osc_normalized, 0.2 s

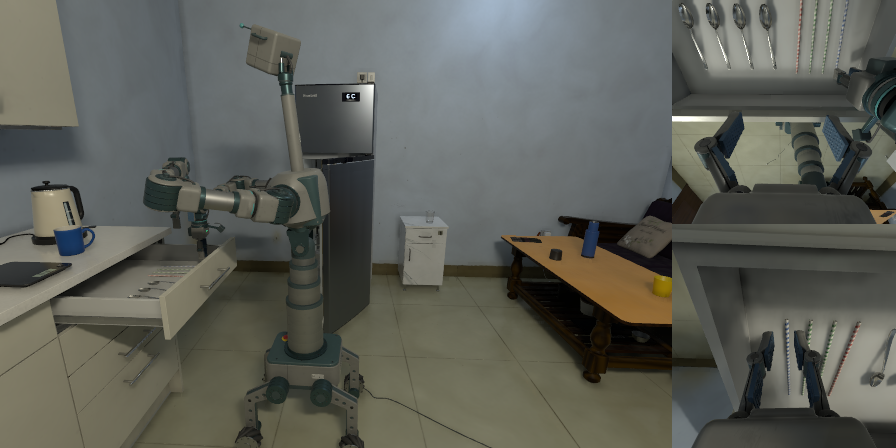R 449 -8 322, -1 -1 -100, -11 99 -1, 26. L 430 144 499, 0 0 -100, 0 -100 0, 96. Base. Camera -247 1334 834, 8 -96 -26, -100 -9 0

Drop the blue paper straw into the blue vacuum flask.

[0.005, 0.015, -0.077, 0.000, 0.000, 0.000, 0.46, 0.000, 0.000, 0.000, 0.000, 0.000, 0.000, -1.00, 0.000, 0.000, 0.000]
